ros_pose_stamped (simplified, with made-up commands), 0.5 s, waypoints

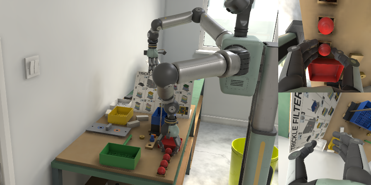R 574 -340 330, -1 -1 -100, -45 89 0, 44, tips 0 -32 145, 23 30 147, 0 30 147, -23 30 147. L 335 216 45, -1 0 -100, 100 -1 -1, 37, tips 0 28 145, 23 -26 146, 0 -26 146, -23 -26 146. Base. Camera 151 1503 739, 25 -92 -29, -96 -28 4
right_pose: {position: {x: 0.5739, y: -0.3400, z: 0.3301}, orientation: {x: 0.230, y: -0.973, z: 0.002, w: 0.006}}
right_gripper: {position: 0.0439}
right_thumb: {thumb_x: 0.0000, thumb_y: -0.0318, thumb_z: 0.1451}
right_index: {index_x: 0.0230, index_y: 0.0299, index_z: 0.1465}
right_middle: {middle_x: 0.0000, middle_y: 0.0299, middle_z: 0.1465}
right_ring: {ring_x: -0.0230, ring_y: 0.0299, ring_z: 0.1465}
left_pose: {position: {x: 0.3346, y: 0.2157, z: 0.0452}, orientation: {x: -0.709, y: -0.705, z: 0.002, w: 0.005}}
left_gripper: {position: 0.0370}
left_thumb: {thumb_x: 0.0000, thumb_y: 0.0283, thumb_z: 0.1451}
left_index: {index_x: 0.0230, index_y: -0.0265, index_z: 0.1464}
left_middle: {middle_x: 0.0000, middle_y: -0.0263, middle_z: 0.1465}
left_ring: {ring_x: -0.0230, ring_y: -0.0263, ring_z: 0.1465}
base: {forward: 0.0000, left: 0.0000, turn_left: 0.000}

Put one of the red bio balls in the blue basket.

right_pose: {position: {x: 0.5738, y: -0.3399, z: 0.3302}, orientation: {x: 0.230, y: -0.973, z: 0.002, w: 0.006}}
right_gripper: {position: 0.0444}
right_thumb: {thumb_x: 0.0000, thumb_y: -0.0314, thumb_z: 0.1448}
right_index: {index_x: 0.0230, index_y: 0.0304, index_z: 0.1466}
right_middle: {middle_x: 0.0000, middle_y: 0.0304, middle_z: 0.1466}
right_ring: {ring_x: -0.0230, ring_y: 0.0304, ring_z: 0.1466}
left_pose: {position: {x: 0.3346, y: 0.2157, z: 0.0451}, orientation: {x: -0.709, y: -0.705, z: 0.002, w: 0.005}}
left_gripper: {position: 0.0158}
left_thumb: {thumb_x: 0.0000, thumb_y: 0.0057, thumb_z: 0.1366}
left_index: {index_x: 0.0230, index_y: -0.0143, index_z: 0.1432}
left_middle: {middle_x: 0.0000, middle_y: -0.0131, middle_z: 0.1427}
left_ring: {ring_x: -0.0230, ring_y: -0.0143, ring_z: 0.1432}
base: {forward: 0.0001, left: 0.0001, turn_left: 0.000}
